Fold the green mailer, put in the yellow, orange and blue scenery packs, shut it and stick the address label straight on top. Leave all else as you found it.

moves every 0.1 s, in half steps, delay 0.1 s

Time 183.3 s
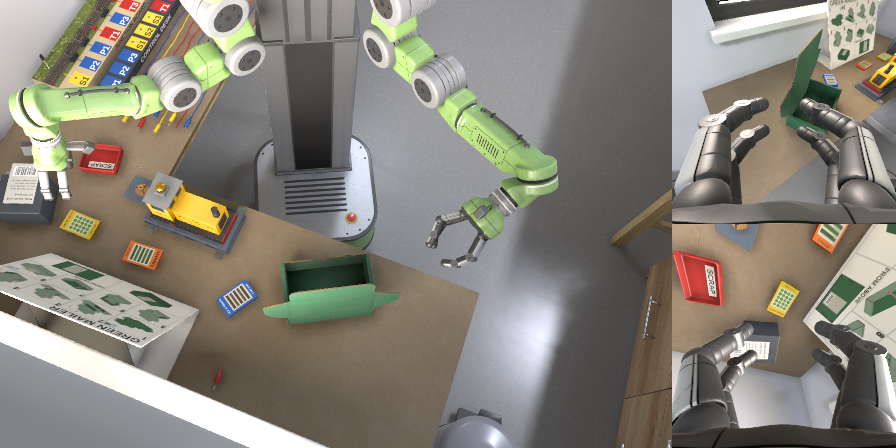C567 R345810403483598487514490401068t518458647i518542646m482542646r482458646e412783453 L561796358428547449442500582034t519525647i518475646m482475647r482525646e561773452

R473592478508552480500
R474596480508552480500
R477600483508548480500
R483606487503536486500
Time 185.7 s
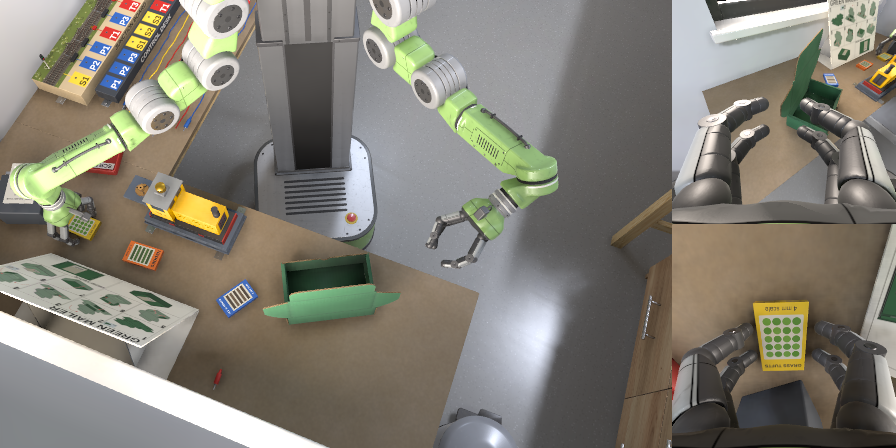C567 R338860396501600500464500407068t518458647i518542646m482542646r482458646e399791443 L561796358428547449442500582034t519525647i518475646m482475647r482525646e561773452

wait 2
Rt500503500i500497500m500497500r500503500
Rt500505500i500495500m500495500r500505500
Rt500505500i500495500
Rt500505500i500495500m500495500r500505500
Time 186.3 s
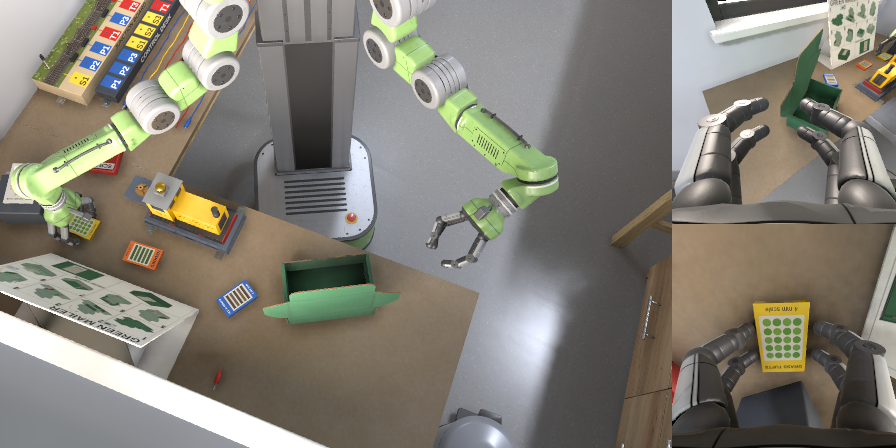C567 R338860397500600500464500407063t518461647i518540646m482541646r482460646e399791443 L561796358428547449442500582034t519525647i518475646m482475647r482525646e561773452

Rt500505500i500495500m500495500r500505500
Rt500505500i500495500m500495500r500505500
Rt500501500i500495500m500495500r500505500
Ri500500501m500495500r500505500
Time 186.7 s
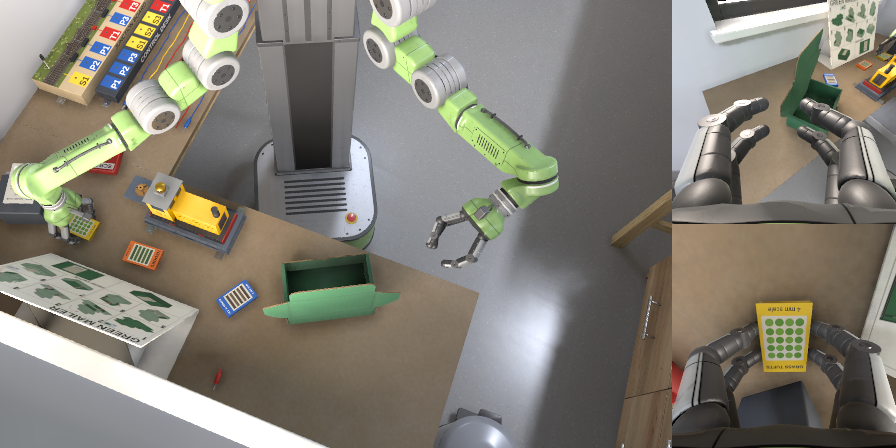C567 R338860397500600500464500407054t518466647i518536646m482537646r482464646e399791443 L561796358428547449442500582034t519525647i518475646m482475647r482525646e561773452

Rt500501500i500499500m500499500r500501500
Rt500507499i500493499m500494499r500507499
Rt500511498i500486498m500487498r500513498
Rt500513497i500481496m500482496r500518496
Rr500516497
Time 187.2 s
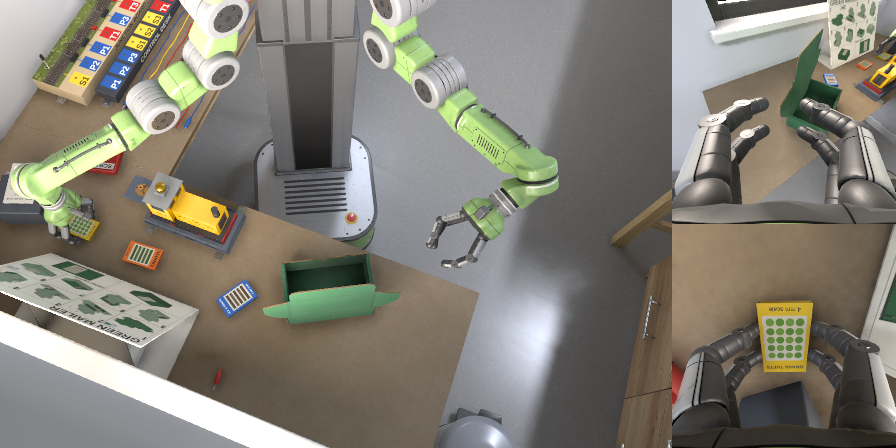C567 R338860396500600500464500407050t518468647i518534647m482534646r482467646e399791443 L561796358428547449442500582034t519525647i518475646m482475647r482525646e561773452

hold
R501496502e501504497
R501478502e502500499
R501458502
R500444500
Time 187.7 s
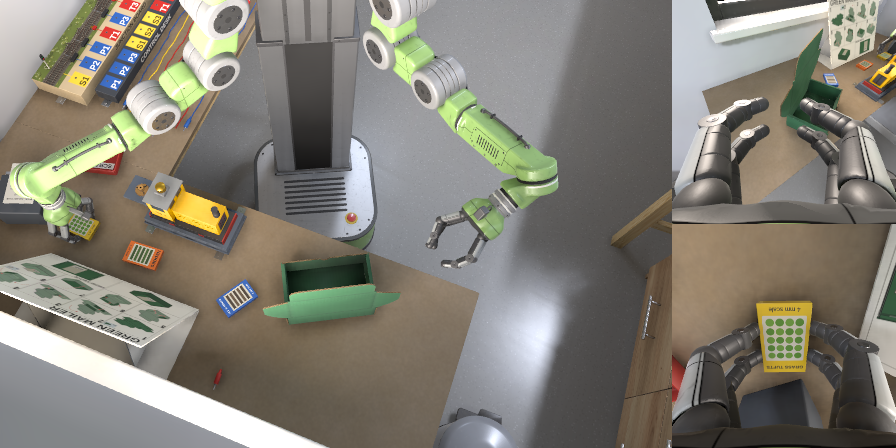C567 R338858396500600500464500407050t518468646i518534646m482533646r482467646e399792443 L561796358428547449442500582034t519525647i518475646m482475647r482525646e561774452

R503448503
R503466501
R501486502
hold
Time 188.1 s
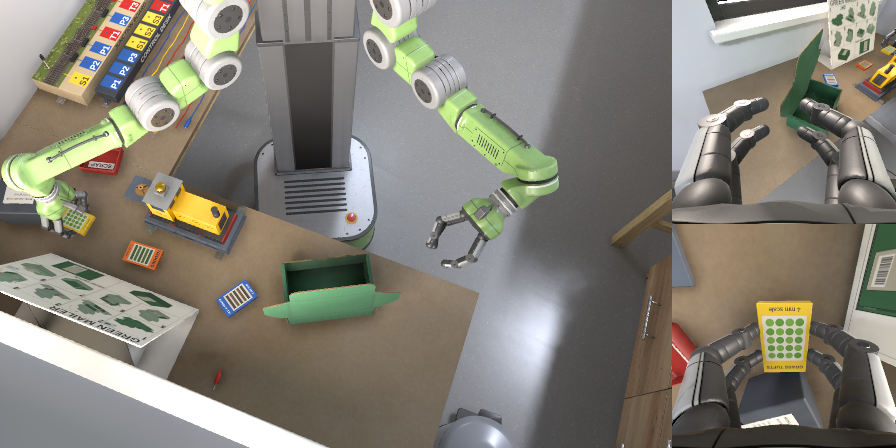C567 R338850396500600500464500407050t518468646i518534646m482533646r482467646e399789443 L561796358428547449442500582034t519525647i518475646m482475647r482525646e561773452

hold
R508456497500498500500
R520418491500492500500
R548422474501482502500
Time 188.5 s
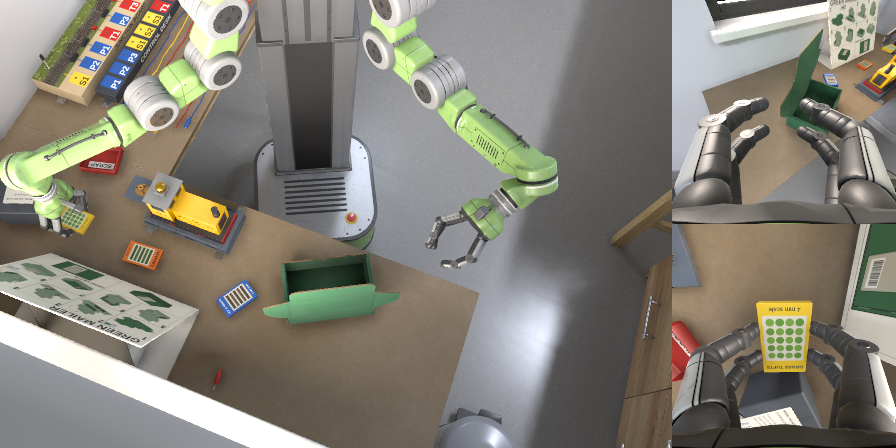C567 R338847396500600500464500407050t518468646i518534646m482533646r482467646e399787443 L561796358428547449442500582034t519525647i518475646m482475647r482525646e561773452

R581456458502470499500
R596478448502464499500
R599488445500462500500
R602492446500460500500
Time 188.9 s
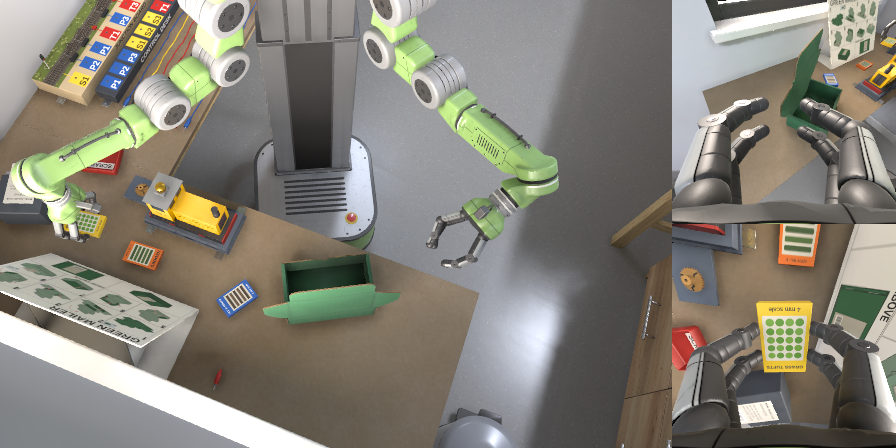C567 R351836388499600500481500402050t518468646i518534646m482533646r482467646e406784442 L561796358428547449442500582034t519525647i518475646m482475647r482525646e561773452

R601492449500458500500e545512490 Le501498497
R602492453500458500500
R603494456500458500500
R606492458497458499500
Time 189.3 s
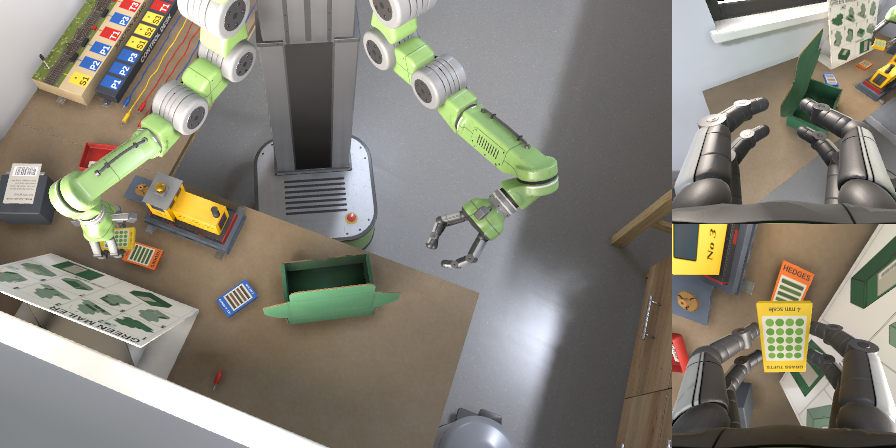C567 R375834376498600500514501401050t518468646i518534646m482533646r482467646e416786440 L561796358428547449442500582034t519525647i518475646m482475647r482525646e561773452

R605494460497458499500
R606492464498458501500
R605494467500458500500
R606494470500458500500
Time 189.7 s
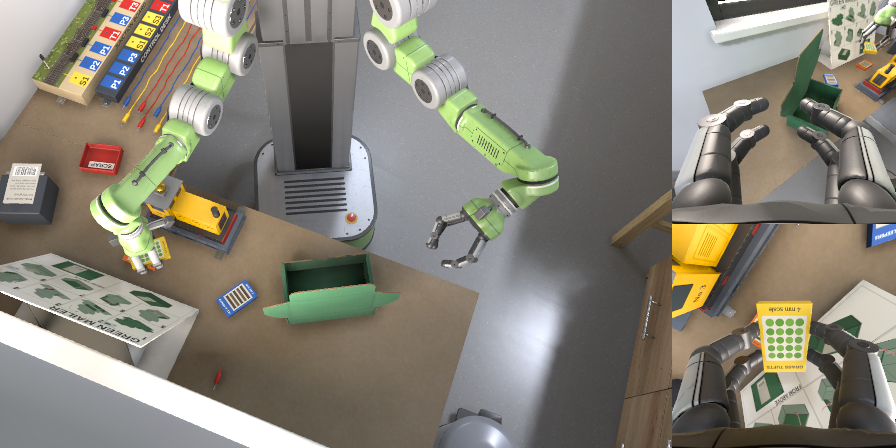C567 R396833368497600499543500410050t518468646i518534646m482533646r482467646e425787439 L562796358428547449442500582034t519525647i518475646m482475647r482525646e561773452

R607494472497460499500
R608494476497460499500
R609496478497460499500
R610496480496460499500
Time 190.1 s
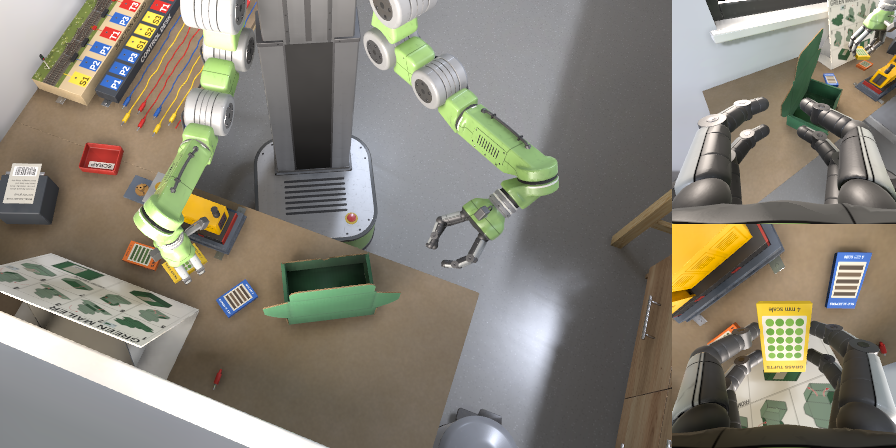C567 R419832362497600497567500426050t518468646i518534646m482533646r482467646e432787438 L562796358428547449442500582034t519525647i518475646m482475647r482525646e561773452

R610500480496462499500
R610502482496462499500
R610502482495464498500
R609504484495466498500
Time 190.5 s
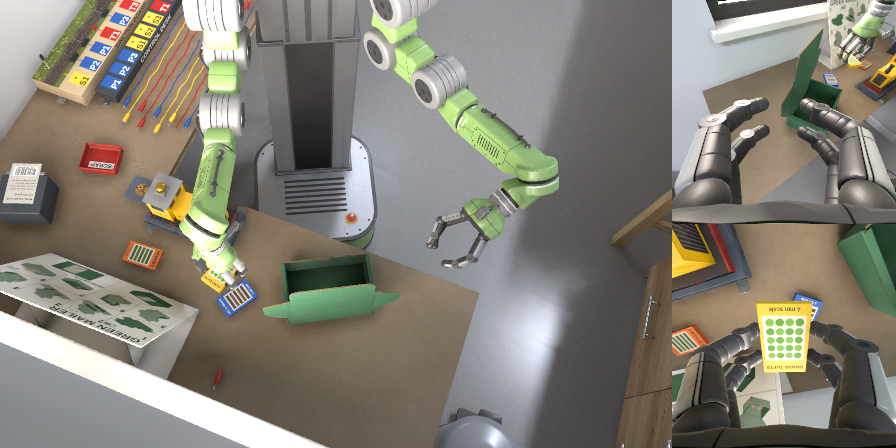C567 R442832357498600494585498447050t518468646i518534646m482533646r482467646e440788436 L562796358428547449442500582034t519525647i518475646m482475647r482525646e561773452

R607506485493468498500
R608508487493468498500
R609508489493466498500
R609508497496464499500
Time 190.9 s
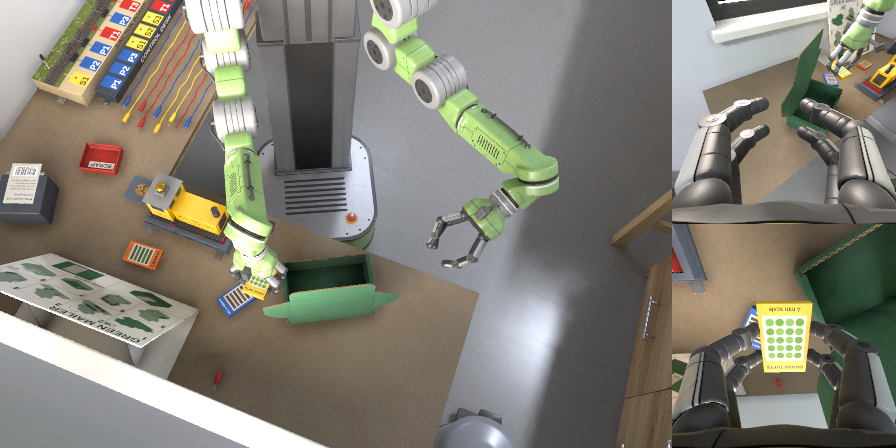C567 R464834353500599490595496469050t518468646i518534646m482533646r482467646e447788434 L562796358428547449442500582034t519525647i518475646m482475647r482525646e561773452

R610508505499462503500
R611508513499460504500
R607508515499460504500
R596518514501464502500
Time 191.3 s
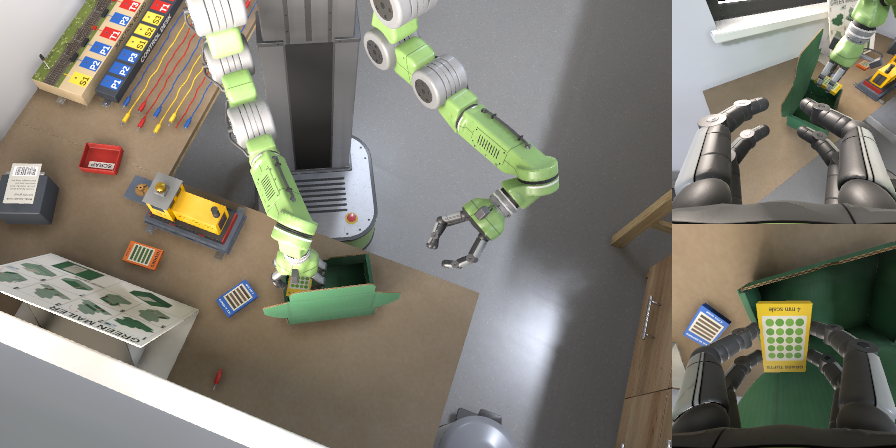C567 R487836354501599489600499496050t518468646i518534646m482533646r482467646e456788431 L562796358428547449442500582034t519525647i518475646m482475647r482525646e561773452

R582532511503470501500
R548556504504482501500
R516572498506492500500
R497576497506498500500
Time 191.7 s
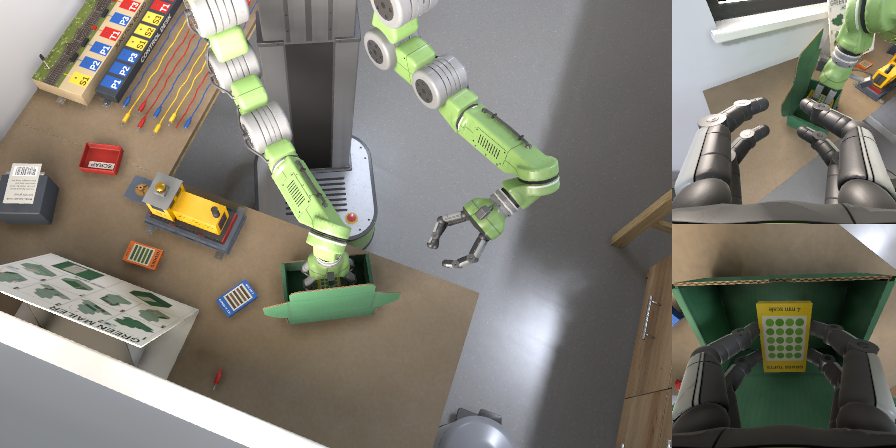C567 R502843355500600491599501513050t518468646i518534646m482533646r482467646e464788429 L562796358428547449442500582034t519525647i518475646m482475647r482525646e561773452

R495566498506500500500
R497550499
R498538501502502499500
R496520501
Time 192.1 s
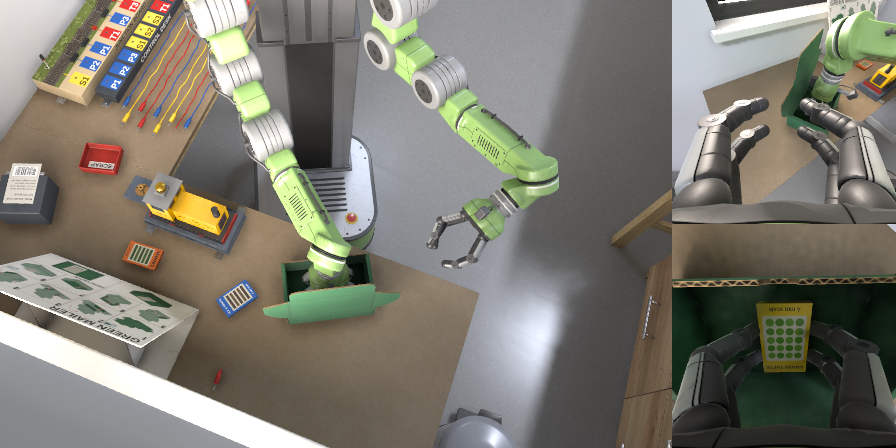C567 R502858355500600496599500514050t518468646i518534646m482533646r482467646e466790426 L562796358428547449442500582034t519525647i518475646m482475647r482525646e561773452

R496506501
hold
hold
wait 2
L496498501
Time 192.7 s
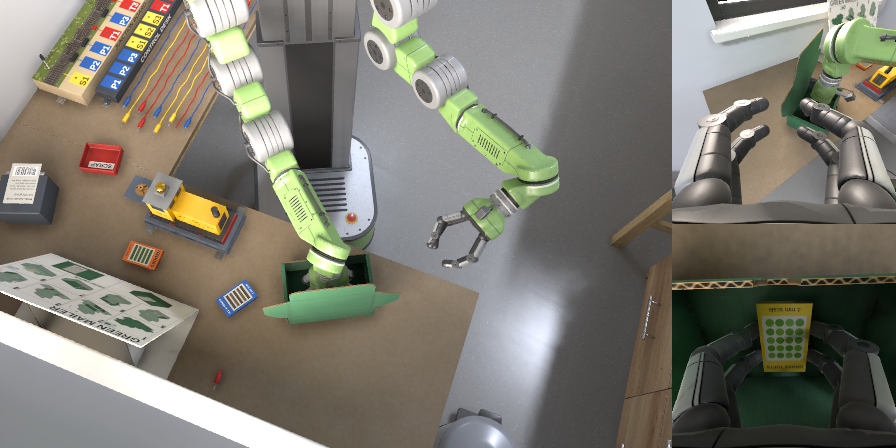C567 R502859355501600497599500514050t518468646i518534646m482533646r482467646e465791425 L562796358428547449442500582034t519525647i518475646m482475647r482525646e561773452

L494498502
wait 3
Rt500506499i500491499m500492499r500508499
Rt500499500i500499500m500499500r500501500
Ri500501500m500501500r500499500
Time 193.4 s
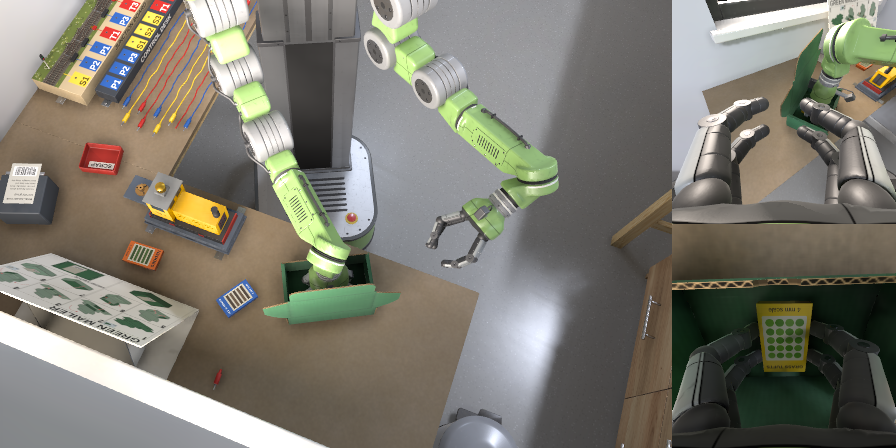C567 R502859355501600497599500513050t518468646i518534646m482533646r482467646e465791425 L561796358428547449442500582034t519525647i518475646m482475647r482525646e561773452

Rt500499500i500502500m500501500r500499500
Rt500499500i500502500m500502500r500499500
Rt500498500i500503500m500503500r500498500
Rt500491500i500509501m500507500r500492500
Rt500490500i500510501m500506500r500493500
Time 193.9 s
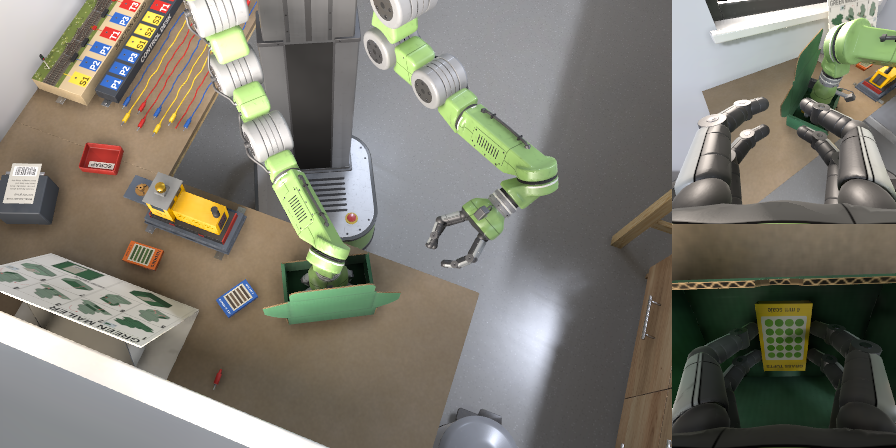C567 R502859355500600497599500514055t518465647i518536646m482536646r482464647e465791425 L561796358428547449442500582034t519525647i518475646m482475647r482525646e561773452

Rt500493500i500510501r500496500
Rt500499500i500509500
Rt500502500
R499498503i500506500
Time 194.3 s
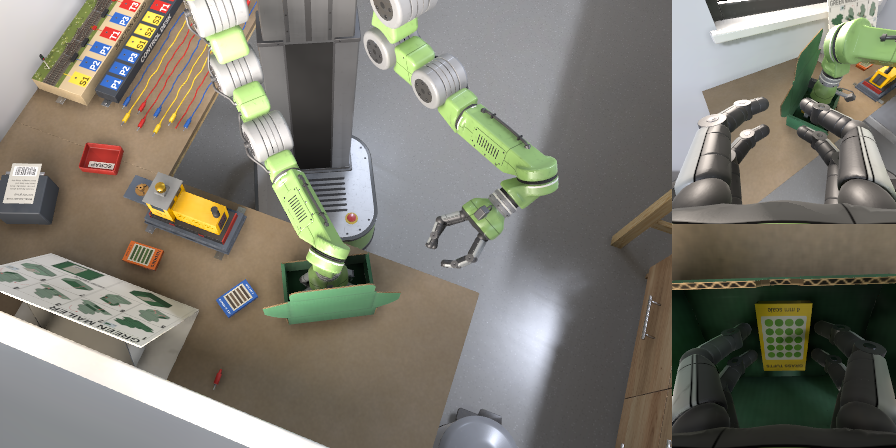C567 R502859355501600496599500514070t518456647i518542647m482542646r482458647e465791425 L561796358428547449442500582034t519525647i518475646m482475647r482525646e561773452

R499482503498500501500
R499454504496500499500
R498424505493500498500i500496500
R497404510491500499500i500494500
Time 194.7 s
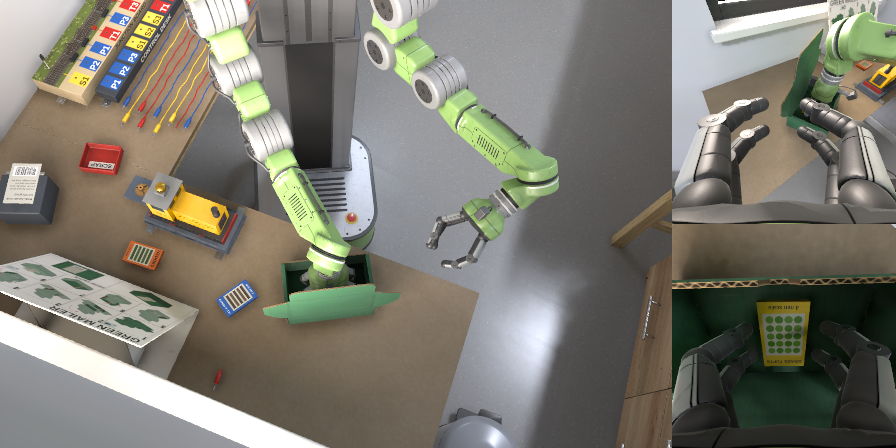C567 R502856355501600495599500514074t518458647i518548647m482542646r482458647e465791426 L562796358428547449442500582034t519525647i518475646m482475647r482525646e561773452

R479408506491506499500
R447428500495518498500i500497500
R415458494499528496500
R394478489499536496500
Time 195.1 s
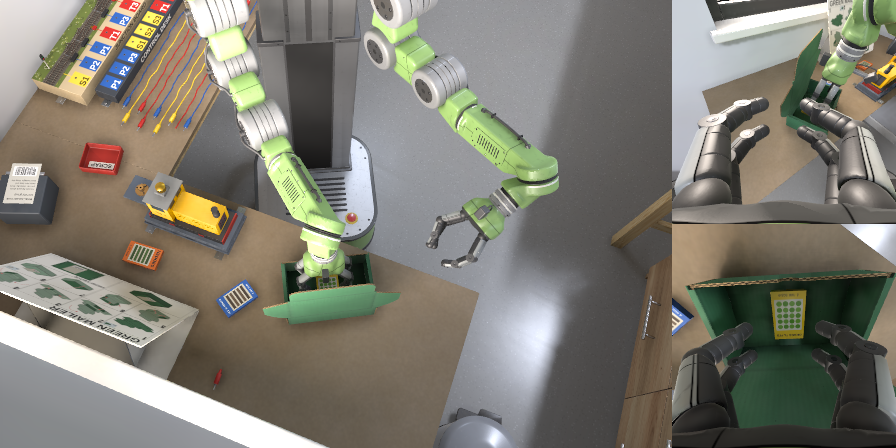C567 R497838355502599489600499508069t518458647i518543647m482542646r482458647e462787430 L562796358428547449442500582034t519525647i518475646m482475647r482525646e561773452

R388490489501540496500
R386490490501540496500
R388490496501542497500
R388490502502548499500
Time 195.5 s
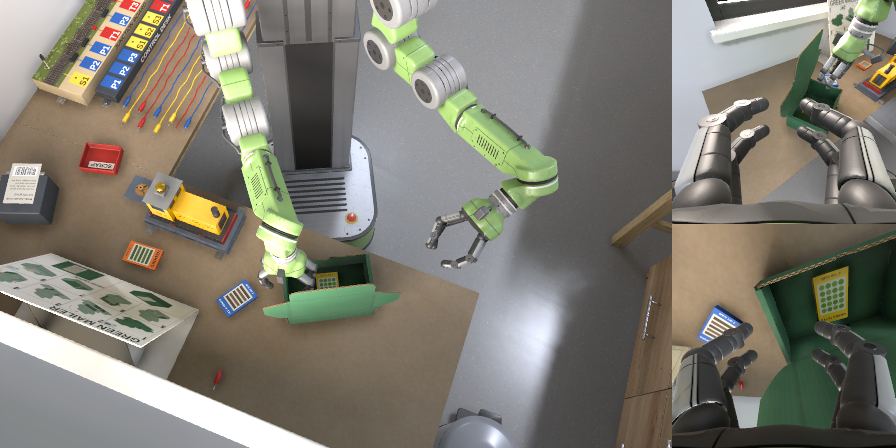C567 R475835353502599488598496482069t518458647i518543647m482542646r482458647e452788433 L561796358428547449442500582034t519525647i518475646m482475647r482525646e561773452

R389492506504552499500
R389494510504554501500
R388500515506554500500
R389504517506554500500
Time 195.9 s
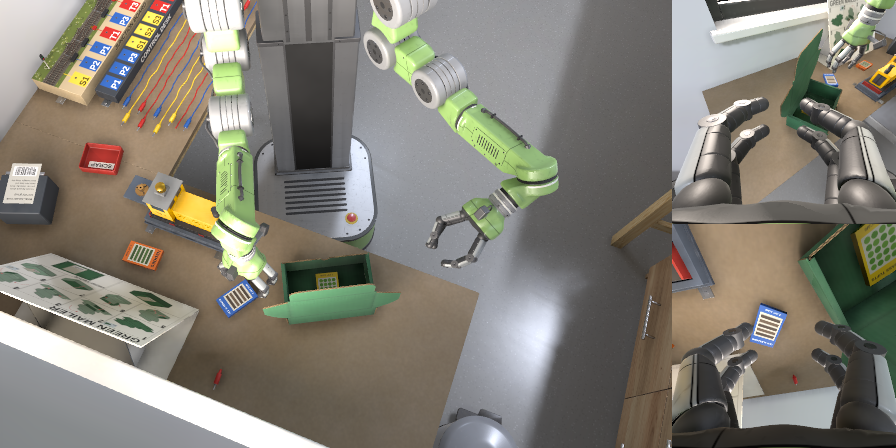C567 R453833354500600490585495448069t518458647i518543647m482542646r482458647e444786435 L561796358428547449442500582034t519525647i518475646m482475647r482525646e561773452

R390506518506554500500
R392506520504554501500
R393506522504554499500
R394506523504554499500
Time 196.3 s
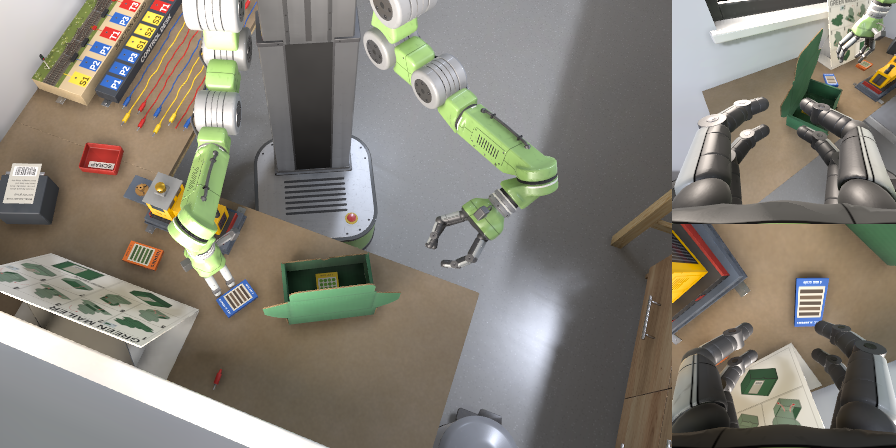C567 R430835357498600495559497420069t518458647i518543647m482542646r482458647e437785436 L561796358428547449442500582034t519525647i518475646m482475647r482525646e561773452

R395502527504556499500
R398500530504556499500
R398498535502554499500
R399498538502554499500
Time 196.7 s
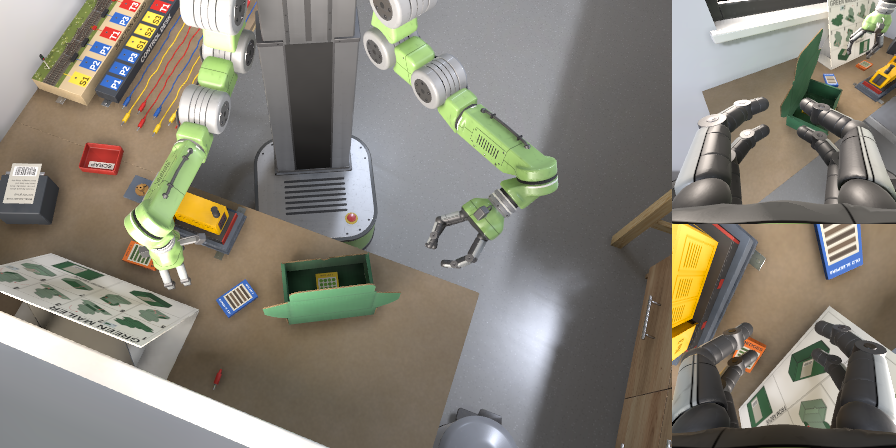C567 R408836362498600499524499403069t518458647i518543647m482542646r482458647e430783437 L561796358428547449442500582034t519525647i518475646m482475647r482525646e561773452

R401498544502554499500
R406502551501554497500
R423526547499544498500
R452564532500528500500
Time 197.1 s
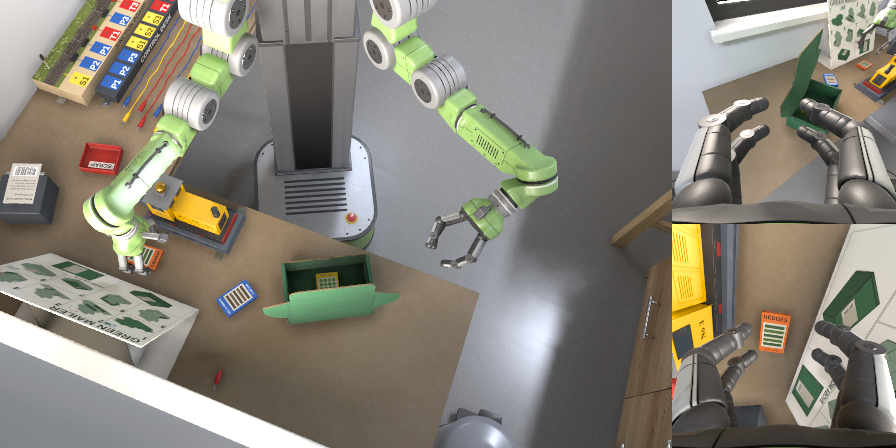C567 R388836371500600500485500401069t518458647i518543647m482542646r482458647e423781440 L561796358428547449442500582034t519525647i518475646m482475647r482525646e561773452

R481572518501512502500
R496542506501504502500
R501510502
hold
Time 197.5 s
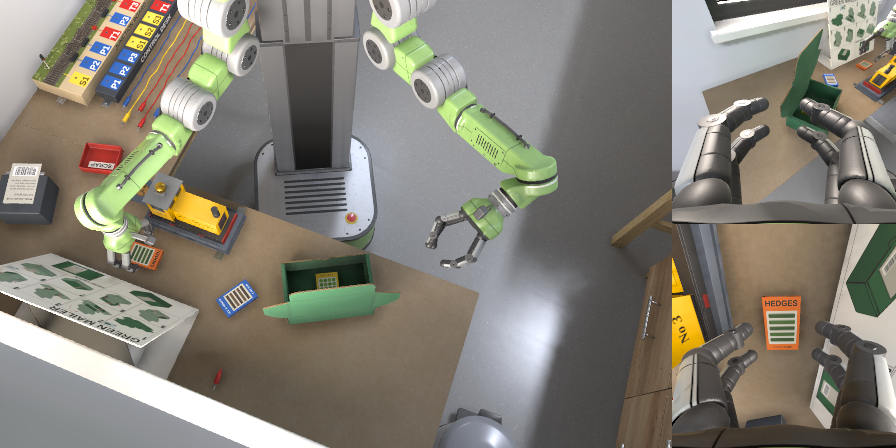C567 R382847375500600500472501404069t518458647i518542647m482542646r482458647e421786442 L561796358428547449442500582034t519525647i518475646m482475647r482525646e561773452

hold
hold
hold
L501498504
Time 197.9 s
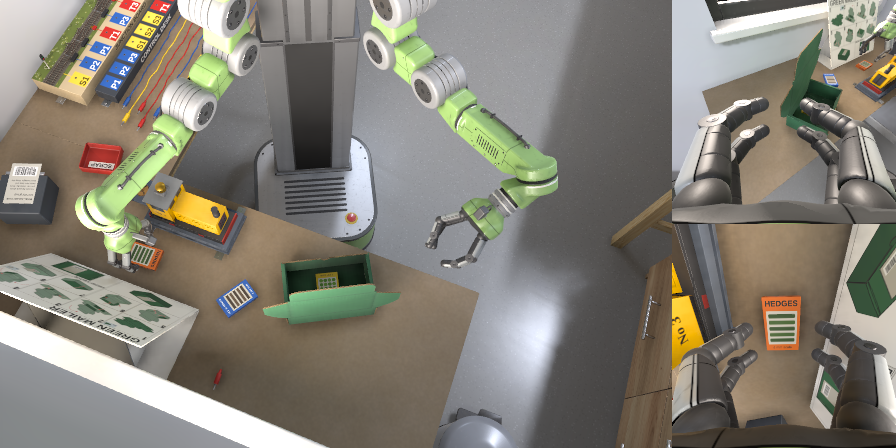C567 R382847375500600500472500404069t518458647i518542647m482542646r482458647e421786442 L561796358428547449442500582034t519525647i518475646m482475647r482525646e561773452

hold
R501498502
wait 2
R499522504
R499544504
R499552504
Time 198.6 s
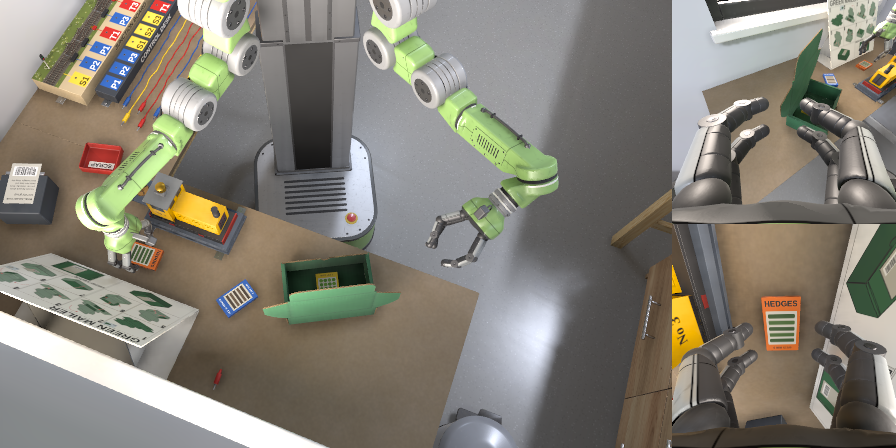C567 R382848376500600500472500404069t518458647i518543647m482542646r482458647e421786442 L561796358428547449442500582034t519525647i518475646m482475647r482525646e561773452

R499542503
R499536504
R499530504
R501518502
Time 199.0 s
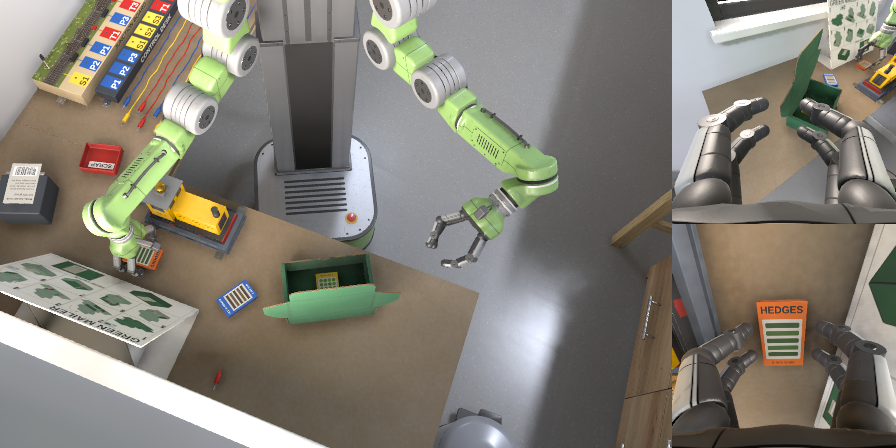C567 R382857376500600501472501404069t518458647i518542647m482542646r482458647e421790442 L561796358428547449442500582034t519525647i518475646m482475647r482525646e561773452

hold
hold
hold
Rt500505500i500495500m500495500r500505500
hold
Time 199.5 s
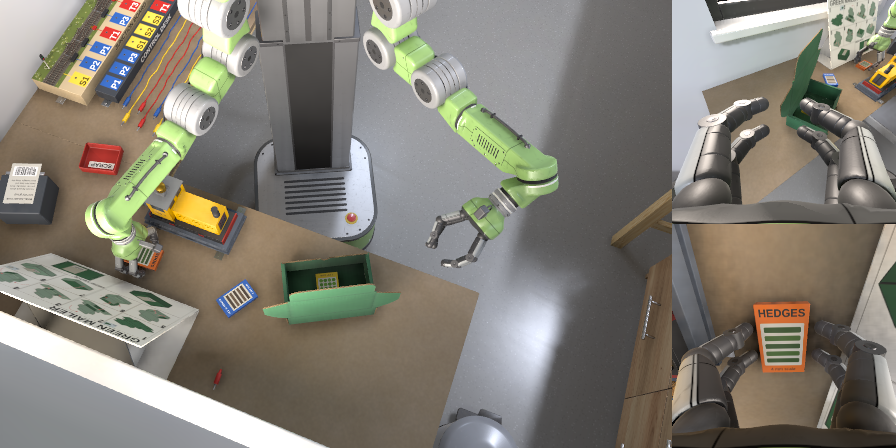C567 R382860376500600500472500404068t518458647i518542647m482542646r482458647e421791442 L561796358428547449442500582034t519525647i518475646m482475647r482525646e561773452

Rt500505500i500495500m500495500r500505500
Rt500505500i500495500m500495500r500505500
Rt500505500i500495500m500495500r500505500
Rt500505500i500495500m500495500r500505500
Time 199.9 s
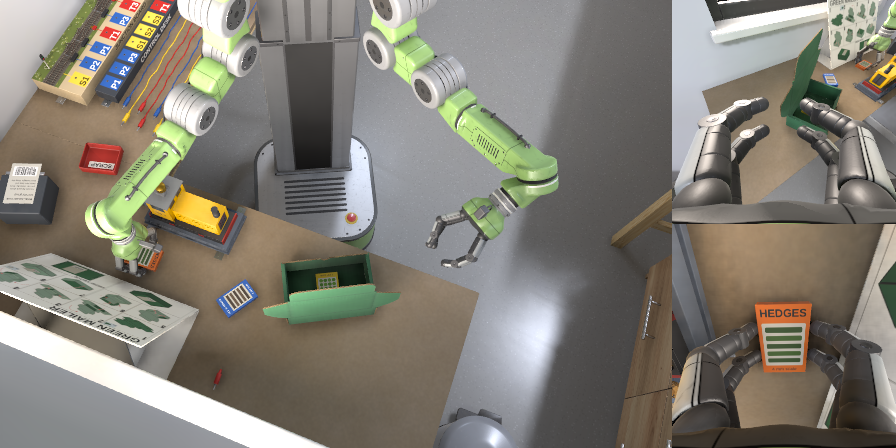C567 R382860376500600500472500404057t518464647i518537647m482536647r482464647e421791442 L561796358428547449442500582034t519525647i518475646m482475647r482525646e561773452

Rt500501500i500499500m500499500r500501500
Rt500505499i500492499m500492499r500507499
Rt500509498i500486497m500486497r500514497
Rt500512497i500482496m500482496r500518496
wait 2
R501486502
R501466502
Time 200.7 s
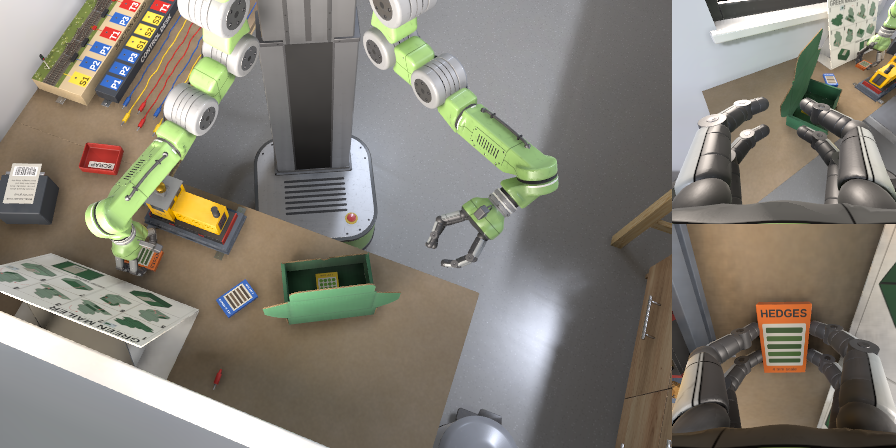C567 R382860376500600500472500404050t518468646i518534646m482533646r482467646e421791442 L561796358428547449442500582034t519525647i518475646m482475647r482525646e561773452

R501450502
R501446502
R499458503
R501478502
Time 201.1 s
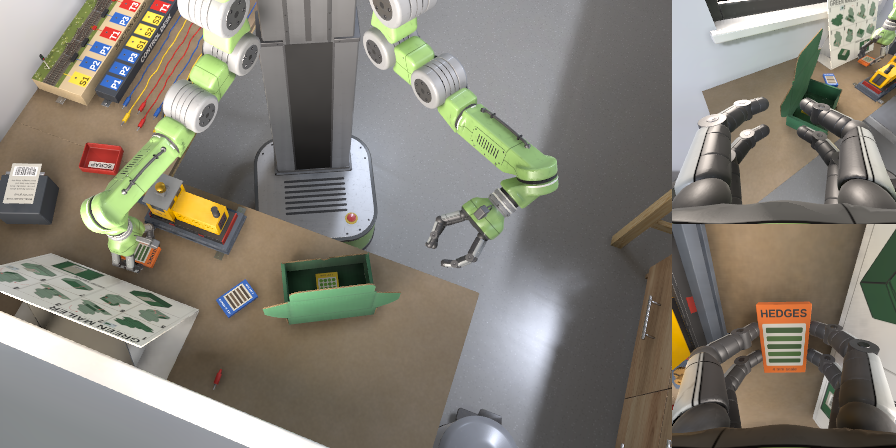C567 R382852376500600500472500404050t518468646i518534646m482533646r482467646e421788443 L561796358428547449442500582034t519525647i518475646m482475647r482525646e561773452

hold
hold
hold
R502454499500498500500
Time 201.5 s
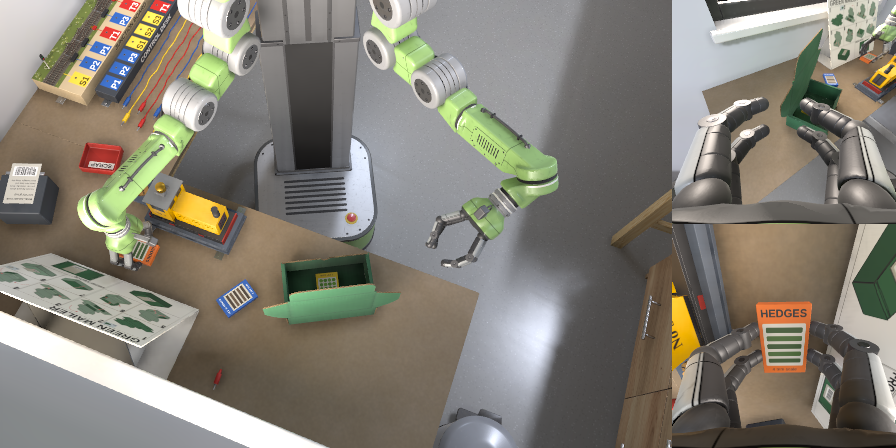C567 R382849376500600500472500404050t518468646i518534646m482533646r482467646e421787442 L561796358428547449442500582034t519525647i518475646m482475647r482525646e561773452

R510416492500494500500
R538420469498478501500
R565456449499460503500
R585478442499448503500
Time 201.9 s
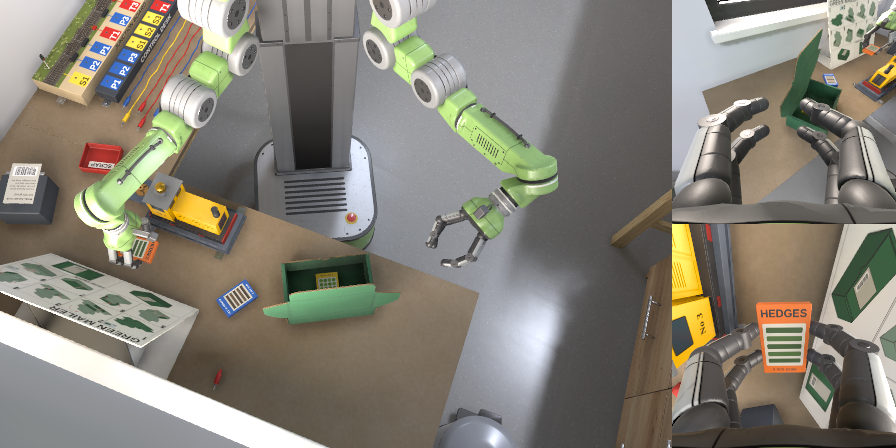C567 R385838373500600500478500402050t518468646i518534646m482533646r482467646e422781441 L561796358428547449442500582034t519525647i518475646m482475647r482525646e561773452

R593488445499446503500
R599492456498446501500
R600492464496446501500
R603490474496446501500
